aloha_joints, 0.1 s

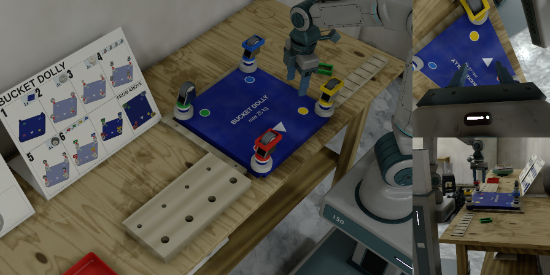R joints 46 -1 -50 122 -1 59 111, 21 -350 172, 1 0 -100, 46 89 1, 61. Torso joints 452. Base. Camera 1075 273 1200, -51 -47 -72, -68 73 1
[0.802, -0.019, -0.874, 2.122, -0.010, 1.036, 1.943, 0.55, 0.452, 0.000, 0.000, 0.000]

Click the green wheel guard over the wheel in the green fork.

[0.912, 0.097, -0.964, 2.058, 0.099, 1.033, 1.792, 0.55, 0.452, 0.000, 0.000, 0.000]
